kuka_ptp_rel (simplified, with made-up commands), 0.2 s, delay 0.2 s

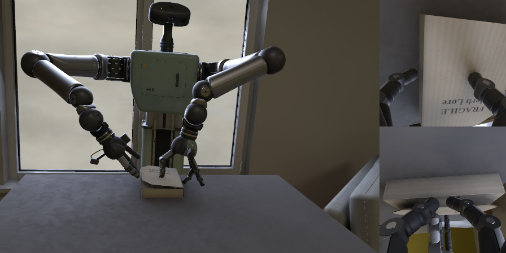R joints 93 44 -111 106 -39 21 -35, 484 -52 881, -12 62 -77, -98 -19 0, 8, tips 0 -14 145, 23 102 129, 0 12 147, -23 103 129. L joints 108 33 -122 115 -48 3 -88, 481 84 874, 6 -26 -96, 19 -95 26, 66, tips 0 43 145, 23 -99 132, 0 -40 147, -23 -99 132. Torso joints 704. Base. Camera 1494 110 1255, -98 1 -19, 0 100 7

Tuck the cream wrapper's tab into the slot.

R: PTP_REL {A1 0.28, A2 0.58, A3 0.00, A4 0.23, A5 -0.26, A6 0.33, A7 -0.23}
R: GRIP(8.7)
L: PTP_REL {A1 0.26, A2 -1.79, A3 0.04, A4 -0.73, A5 -1.42, A6 0.57, A7 1.13}
L: GRIP(66.9)
L: SET_thumb({thumb_x 0.0, thumb_y -0.9, thumb_z 1.0})
L: SET_index({index_x 0.0, index_y 1.1, index_z 1.1})
